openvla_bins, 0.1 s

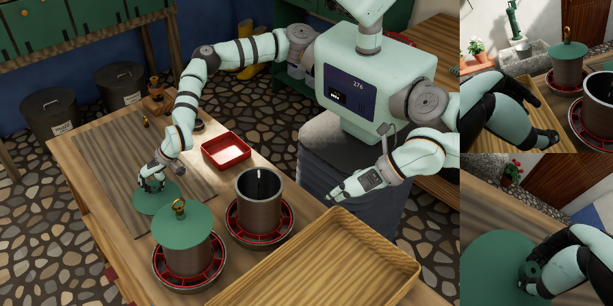R -225 107 1222, 5 74 67, -100 8 -1, 19, tips 12 23 104, 18 54 105, 3 54 105. L 233 85 901, -31 32 90, 79 -44 43, 23, tips 12 -14 105, 13 -64 105, 5 -36 62. Base. Camera 936, -5 -74 -67

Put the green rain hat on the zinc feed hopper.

130 120 119 128 125 125 11 128 129 127 128 127 128 128 127 128 128 128 128 128 128 128 73 128 128 128 128 128 128 128 128 128 128 128 128
